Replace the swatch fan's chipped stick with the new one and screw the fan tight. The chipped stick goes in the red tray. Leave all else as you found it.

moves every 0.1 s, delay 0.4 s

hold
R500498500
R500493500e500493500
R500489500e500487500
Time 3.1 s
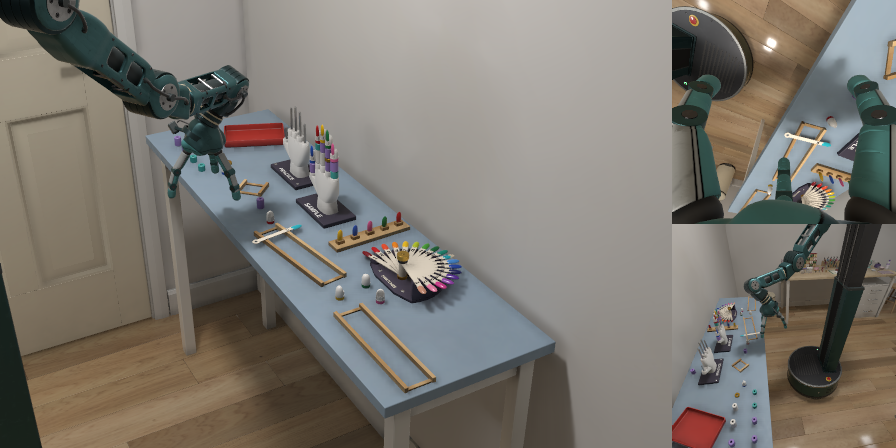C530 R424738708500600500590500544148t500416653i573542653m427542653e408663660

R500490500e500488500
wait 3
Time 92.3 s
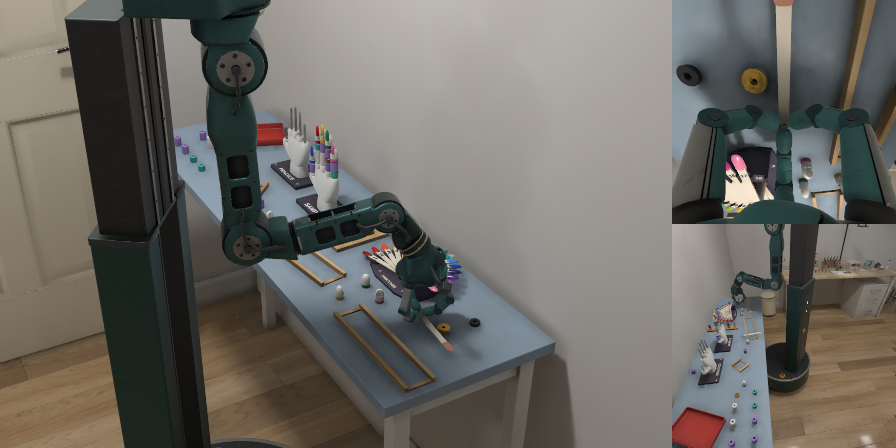C530 R540764618500600500401500512011t500486637i513507637m489506636e457713610

R540499497499532500500
R540500498500533500500
R538500499500531500500
R532499499501526499500
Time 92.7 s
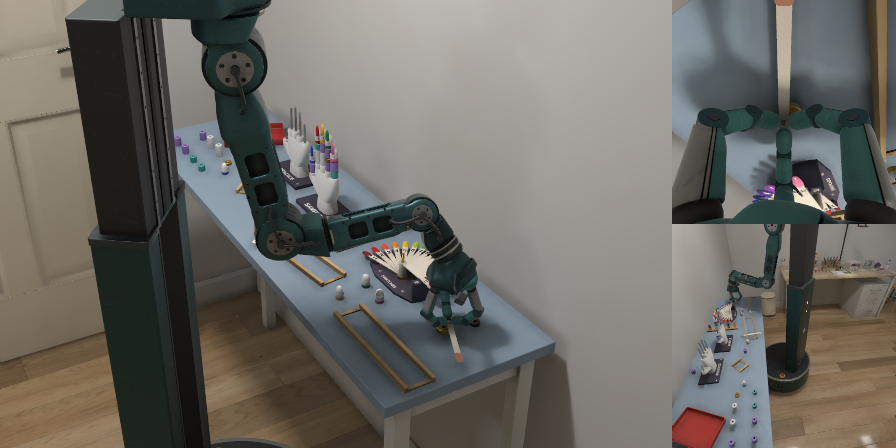C530 R553765613500600501410499543011t500486637i513507637m489506636e472711612

R518492500508516495500
R505486500516506490500
R499484500520501487500
R499483500521499486500
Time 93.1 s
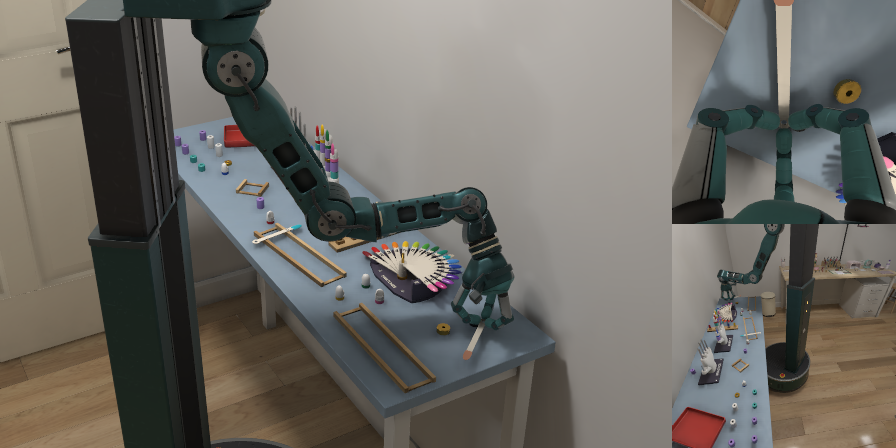C530 R572764613499600501444499583011t500486637i513507637m489506636e495704616

R500481501521499487500
R501480501520500487500
R502480501520500487500
R500480501521500487500
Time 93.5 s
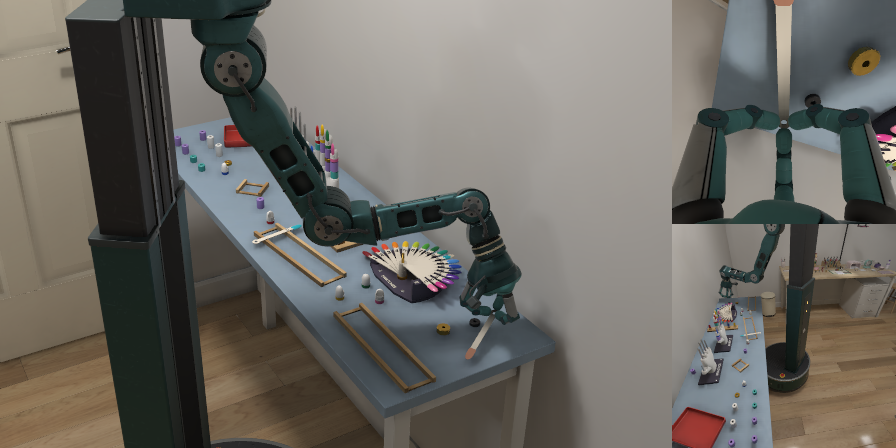C530 R575759613514596524451486586011t500486637i513507637m489506636e494704613

R500481501521500487500
R500484501521500487500
R501486502521500487500
R501488502520500487500
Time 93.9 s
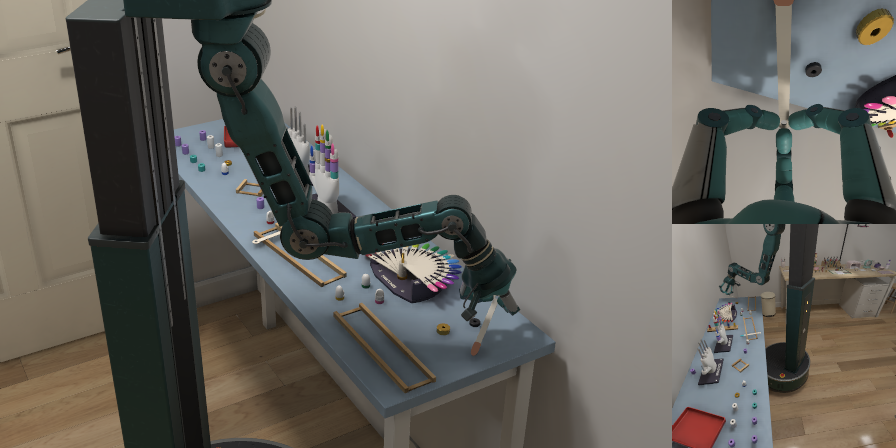C530 R576749615531580552446470579011t500486637i513507637m489506636e485708607

R502490502520500487500
R501492503521500487500
R501494503521500487500
R501496502521500487500
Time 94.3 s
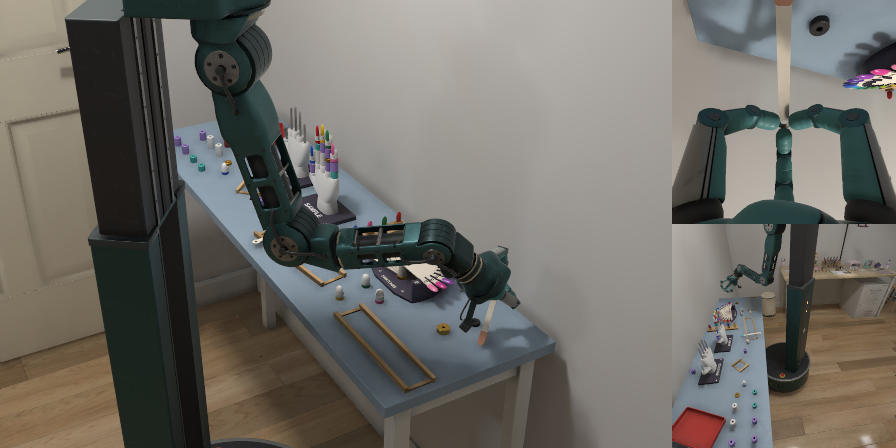C530 R577742616544553573439457567011t500486637i513507637m489506636e478710604

R502499503521500487500
R502500503519500488500
R501500501512500492500
hold
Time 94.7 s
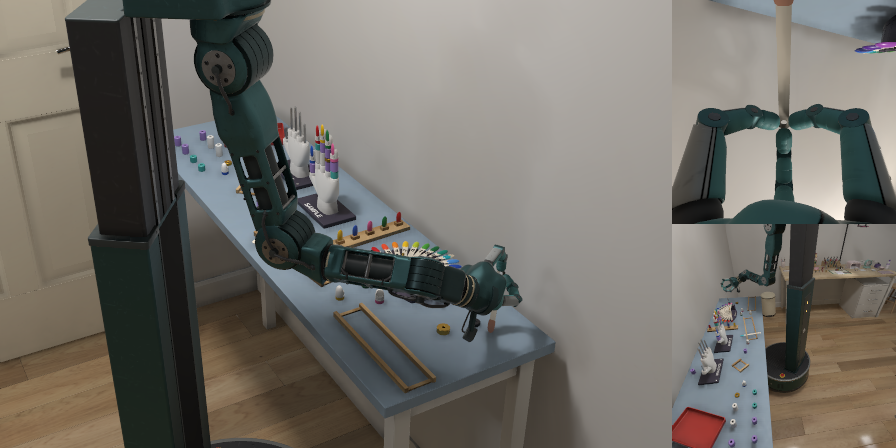C530 R578738617550519584431451553011t500486637i513507637m489506636e475710603

R500499500
hold
hold
R500503500
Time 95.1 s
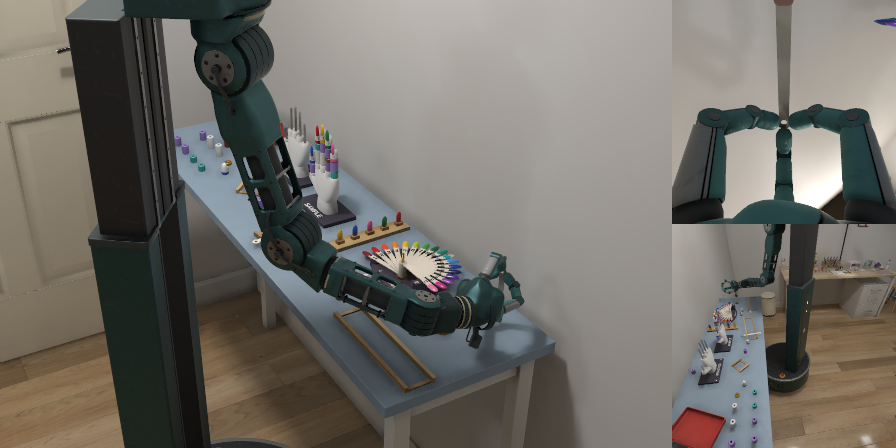C530 R578737618551493586424450541011t500486637i513507637m489506636e478710601

R500505500
R497504496
R494503491501501500500
R492503488
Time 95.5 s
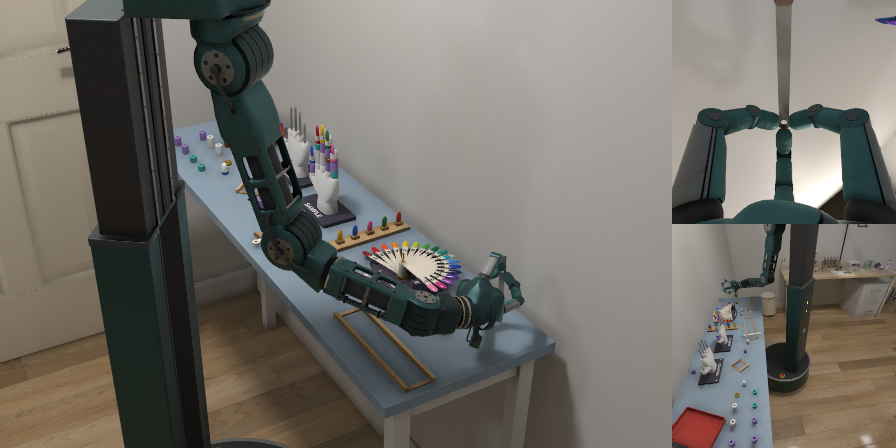C530 R578737618551493586424450541011t500486637i513507637m489506636e478710601

R493503489501500499500t500501499i499499499
R496502493i499500500
Rt500499500i501500500m499500500
Rt500498500i501501500m498501500
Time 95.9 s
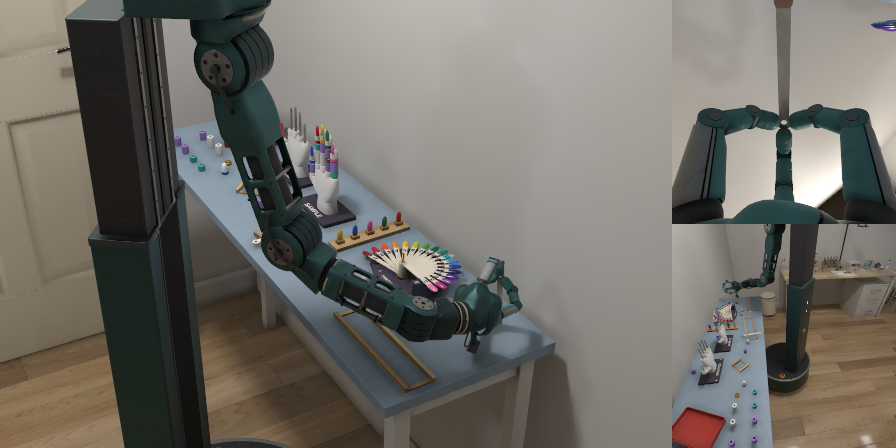C530 R577739615552492585424450541011t500486637i513507637m489506636e478709600

Ri502501500
Ri501501500m498501500
R499500499
R496503493497500502500
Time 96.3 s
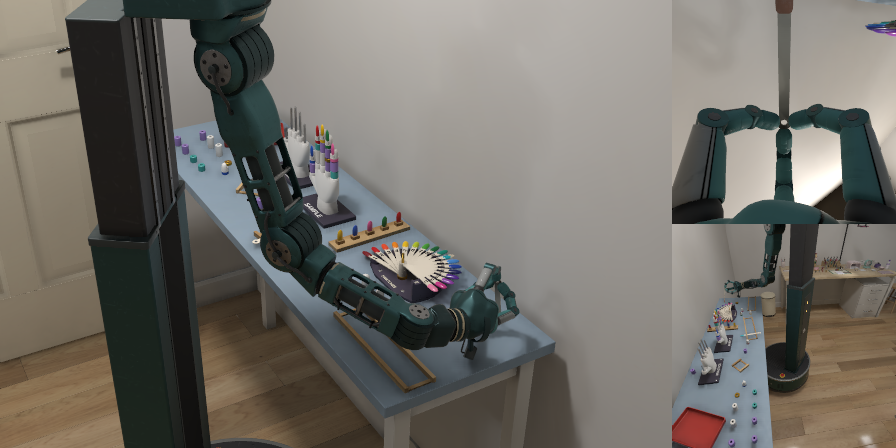C530 R575739613552491585423450541011t500486637i513507637m489506636e478709599

R492506487495500504500
R489508484492500505500t500500499
R488510482489500506500i499500499
R489511483488500507500
